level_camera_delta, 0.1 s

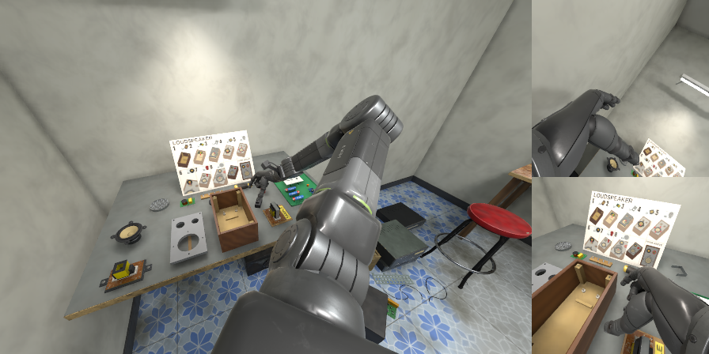R -51 502 607, -47 86 -20, -44 -3 90, 54, tips 15 0 125, 15 94 126, 6 43 74, -10 40 66, -21 39 60. L -484 159 -56, 20 7 98, 92 34 -21, 96, tips 15 12 123, 21 -106 124, 4 -106 125, -13 -107 122, -28 -104 102. Base. Head -68 35. Camera 637, 0 57 82, 100 0 0

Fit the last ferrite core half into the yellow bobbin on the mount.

R511517521499520495499t500500500i500500500m500500500l500500500 L500500500500500500500 B500500500
